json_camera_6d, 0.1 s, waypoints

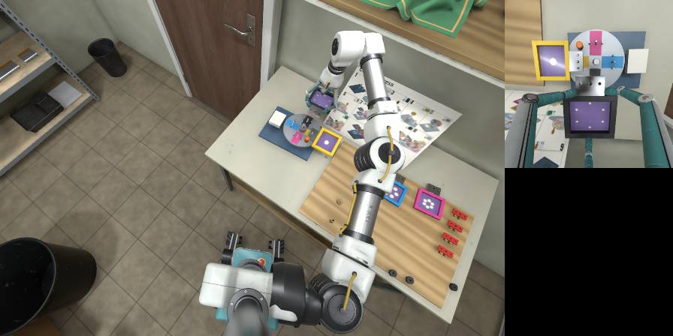R 288 -269 946, 0 36 93, -47 -82 32, 97, tips 0 -34 199, 34 20 200, -80 46 199. Base. Camera 960, 0 -36 -93
{"arm": {"position": [0.288, -0.269, 0.946], "rotation": [-0.881, 0.442, -0.170, -0.474, -0.821, 0.318], "gripper": 0.097, "thumb": [0.000, -0.034, 0.199], "index": [0.034, 0.020, 0.200], "middle": [-0.080, 0.046, 0.199]}, "base": [0.000, 0.000, 0.000]}

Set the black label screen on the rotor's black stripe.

{"arm": {"position": [0.279, -0.265, 1.001], "rotation": [-0.874, 0.456, -0.166, -0.485, -0.818, 0.310], "gripper": 0.082, "thumb": [0.000, -0.018, 0.196], "index": [0.018, 0.005, 0.196], "middle": [-0.062, 0.034, 0.204]}, "base": [0.000, 0.000, 0.000]}
